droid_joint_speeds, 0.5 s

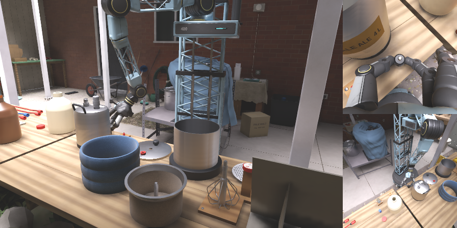R joints 40 91 -8 111 1 -60 103, 403 -429 38, 39 -50 -78, -78 -63 1, 22, tips 0 -25 175, 30 99 175, 0 20 177, -30 99 175. Torso joints 821. Camera 1492 297 507, -91 -29 -29, -31 95 1

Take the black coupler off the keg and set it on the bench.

[0.00, 0.00, 0.00, 0.00, 0.00, 0.00, 0.00, 0.81, 0.000, -0.036, 0.010, 0.000, 0.000, 0.000, 0.000, 0.050, 0.019, 0.000, 0.000, 0.000, 0.000]
